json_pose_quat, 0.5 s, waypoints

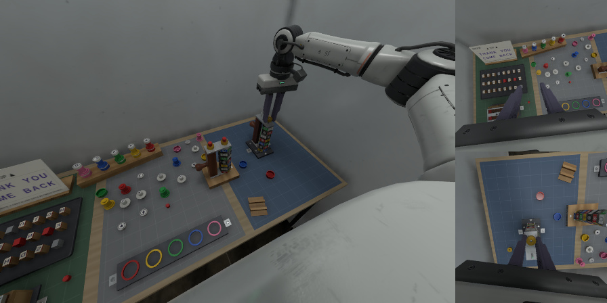R 531 -401 995, 0 0 -100, 21 98 0, 24. L 429 320 1135, 38 0 -93, 0 -100 0, 49. Base. Head -25 48. Camera 141 -33 1358, 61 -28 -74, -42 -91 0
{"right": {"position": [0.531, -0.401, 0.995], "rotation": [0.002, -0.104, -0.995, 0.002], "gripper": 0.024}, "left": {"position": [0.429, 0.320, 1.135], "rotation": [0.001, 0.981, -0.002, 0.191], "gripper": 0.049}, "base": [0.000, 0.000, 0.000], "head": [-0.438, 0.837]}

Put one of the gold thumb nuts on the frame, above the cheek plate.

{"right": {"position": [0.530, -0.401, 0.986], "rotation": [0.000, -0.448, -0.894, -0.001], "gripper": 0.000}, "head": [-0.437, 0.837]}
